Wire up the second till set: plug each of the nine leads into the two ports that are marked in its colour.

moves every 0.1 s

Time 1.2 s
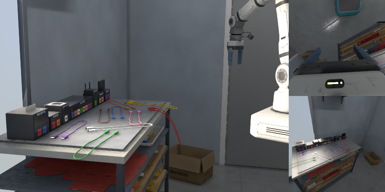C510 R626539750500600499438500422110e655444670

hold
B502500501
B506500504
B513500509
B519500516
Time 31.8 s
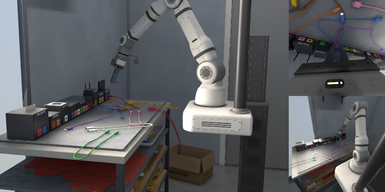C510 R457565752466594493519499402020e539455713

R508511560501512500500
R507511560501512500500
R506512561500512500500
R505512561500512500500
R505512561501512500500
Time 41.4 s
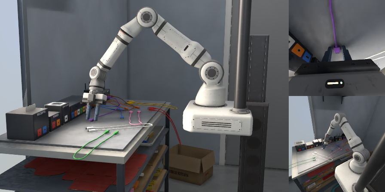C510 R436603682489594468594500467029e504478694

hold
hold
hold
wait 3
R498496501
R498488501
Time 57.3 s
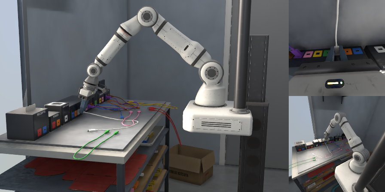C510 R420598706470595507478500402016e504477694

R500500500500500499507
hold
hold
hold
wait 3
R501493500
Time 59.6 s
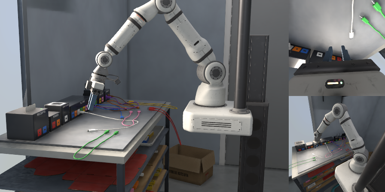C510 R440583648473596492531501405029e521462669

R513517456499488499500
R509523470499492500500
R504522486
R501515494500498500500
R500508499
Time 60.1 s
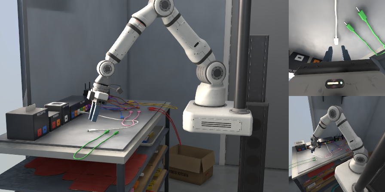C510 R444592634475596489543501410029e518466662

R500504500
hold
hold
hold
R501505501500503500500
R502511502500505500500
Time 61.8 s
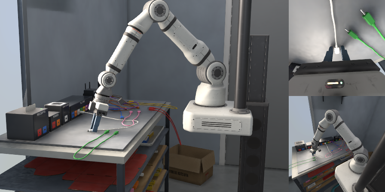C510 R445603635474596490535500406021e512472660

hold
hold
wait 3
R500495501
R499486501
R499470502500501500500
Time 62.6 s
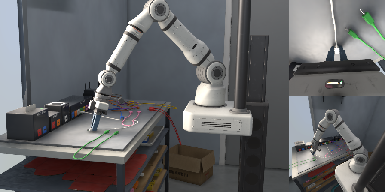C510 R445601635474596490536500407016e514471660

R497460507500504500500
R489463522500512501500
R480474538500522502500
R474488550500528502500
R471497553500530502500
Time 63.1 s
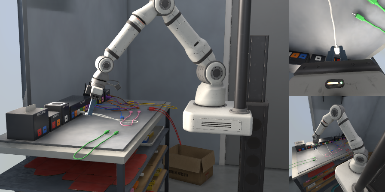C510 R438586649471596497510500401016e519464667

R468509549500527502500
R465518541500522502500
R468524527500513502500
R473524515500506501500
R483518506
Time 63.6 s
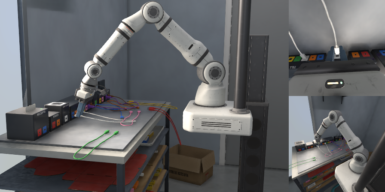C510 R423595666469595507479500402016e507474673

R490511502
R496505500
R498502500
hold
hold
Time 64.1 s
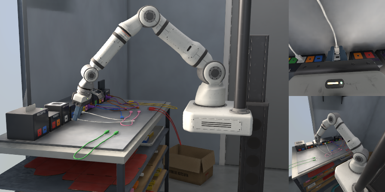C510 R420598667469595507478500402016e504477673

hold
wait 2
R496500501
R492500503
R490500504
R490499503
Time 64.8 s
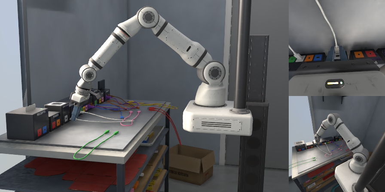C510 R417598668469595507479500402016e503479674

R489499502
R489500502
R489500503501500501500
R489500503501500503500
R487500503
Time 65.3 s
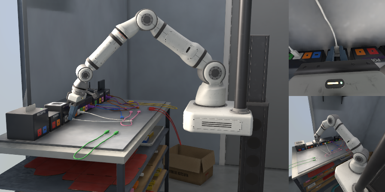C510 R413598669469595507479501402016e501481674

R485500503500500504500
hold
hold
R489500503501500504500
R489500503501500505500
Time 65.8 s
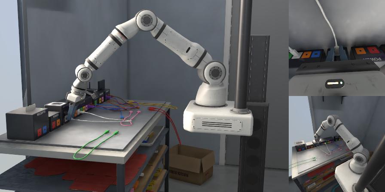C510 R412598669469595508478501402016e500482674

R488500503501500506500
R488500503501500507500
R488500503501500507500
R488500503501500507500
hold
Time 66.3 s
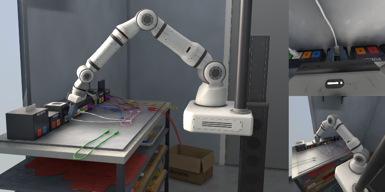C510 R412598669465593508478500402016e501481674

hold
hold
R489500502
R491500502500500502500
R493500501500500501500
R496499501500500500500
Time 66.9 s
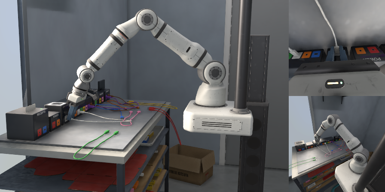C510 R412598669465593508478500402016e501481674

R498499500500500499500
R500499500499500498500
R502499500499500498500
R503499500
R503500500500500499500
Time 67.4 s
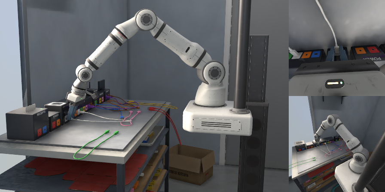C510 R412598669468594507478500402016e501481674

R504500500500500498500
hold
hold
R502500500
R501500500500500499510
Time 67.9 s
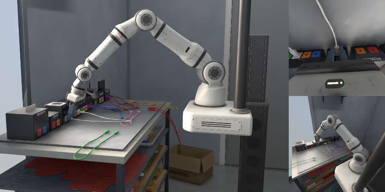C510 R412598669469595507478500402016e501481674

R501500500500500499507
hold
hold
hold
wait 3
R500494500
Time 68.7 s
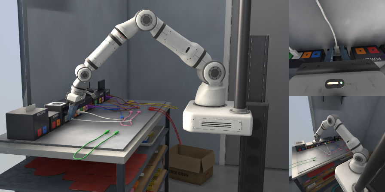C510 R413598669470595507478500402023e501482674

R500487500500500501503
R502480499
R504477499501500502500
R504481498
R503488498
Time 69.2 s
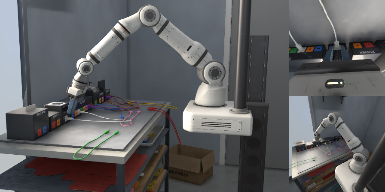C510 R414589669467594508478500402026e505476674

R502495499500500501500
R501497500
hold
hold
hold
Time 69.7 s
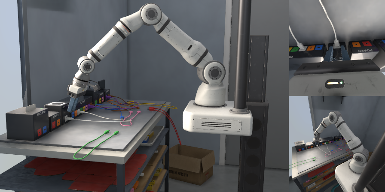C510 R414588668467594508478500402026e506475674

R499504500
R499509501
R497517502
R496521503
R497519502
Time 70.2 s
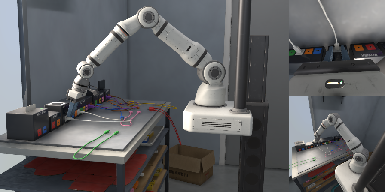C510 R413595669467594508478500402026e503478674

R498513501
R500506500
hold
hold
R500499500500500500474
hold
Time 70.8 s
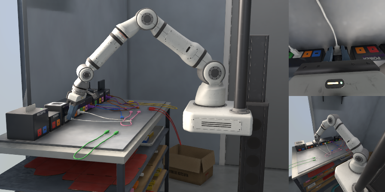C510 R413597669467594508478500402025e502480674

R500500500
hold
hold
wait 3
R499500501500500501500
R498500501501500502500
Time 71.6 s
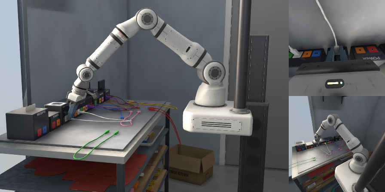C510 R413597669466594507479500402016e502480674

R496500501501500503500
R494501501501500504500
R492501502500500505500
R491501502500500506500
R489501503501500506500
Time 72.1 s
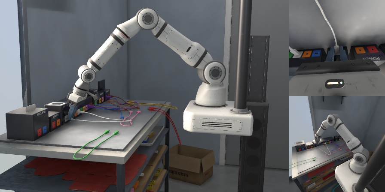C510 R412597669462592509478500402016e502480673

R488500503501500505500
hold
R488500503500500504500
hold
hold
R488500503501500505500
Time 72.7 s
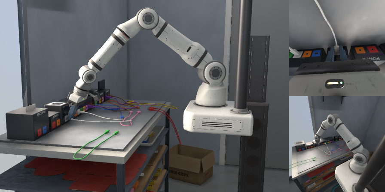C510 R412597669461592509478501402016e502480673

hold
R488501503501500506500
R488501503500500506500
R488501503501500506500
R488501503501500505500
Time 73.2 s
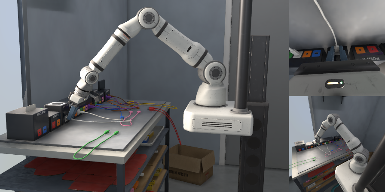C510 R412597669457590510478501402016e502480673

R488501503501500505500
hold
hold
hold
R488501503500500502500
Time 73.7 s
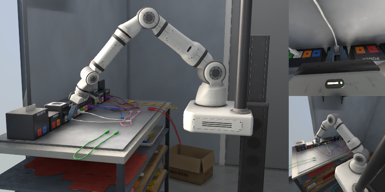C510 R412597669456589510478500402016e502479673

R488500503500500501500
R488500503500500500500
R488500503500500500500
R488500503500500500500
R489500503500500500500
